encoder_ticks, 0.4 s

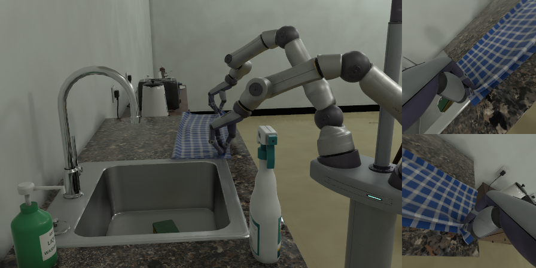R joints 73 9 92 21 27 -41, 164 -755 939, 1 0 -100, 63 -77 1, 0, tips 16 41 136, 23 53 137, 6 53 138, -12 53 134. L joints -50 58 71 -23 29 16, 509 -278 941, 0 -4 -100, -66 75 -3, 0, tips 14 -46 135, 23 -55 138, 6 -53 136, -12 -53 133. Camera 1336 766 1387, -55 -78 -28, -81 58 -3
2878,2150,3093,2293,2355,1579,0,16,41,136,23,53,137,6,53,138,-12,53,134,1476,2713,2855,1784,2375,2232,0,14,-46,135,23,-55,138,6,-53,136,-12,-53,133

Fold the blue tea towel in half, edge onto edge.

2884,2151,3103,2308,2349,1560,0,21,75,120,20,31,126,5,40,131,-12,54,134,1477,2712,2868,1783,2371,2235,0,21,-78,118,21,-31,126,5,-47,132,-12,-52,133
